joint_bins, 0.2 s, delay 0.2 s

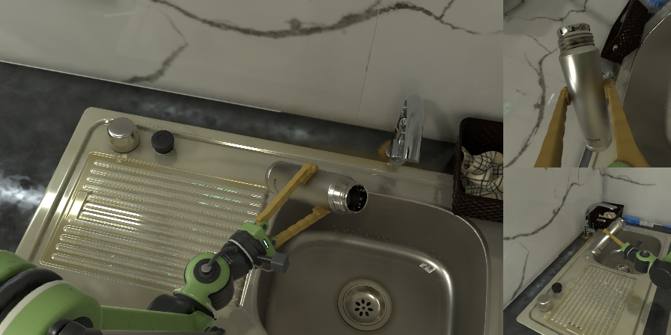R joints 15 20 159 -92 18 -36, 687 -251 147, 84 -54 0, -34 -52 -78, 65. Torso joints 136. Camera 107 -288 1103, 52 14 -84, 24 -97 -2

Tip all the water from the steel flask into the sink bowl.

129 131 131 127 127 156 92 128
